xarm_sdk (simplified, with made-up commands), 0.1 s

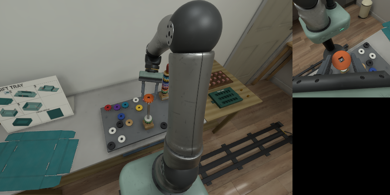R 361 -13 331, -61 33 -72, 47 88 0, 50. Base. Head -19 52. Camera 3 125 818, 58 -20 -79, -33 -94 0
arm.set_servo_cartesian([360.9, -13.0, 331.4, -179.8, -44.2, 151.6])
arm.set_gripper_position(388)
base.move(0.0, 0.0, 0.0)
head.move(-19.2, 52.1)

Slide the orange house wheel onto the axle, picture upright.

arm.set_servo_cartesian([360.3, -12.5, 329.8, -179.8, -44.2, 152.2])
arm.set_gripper_position(312)
base.move(0.0, -0.1, 0.0)
head.move(-19.4, 52.0)
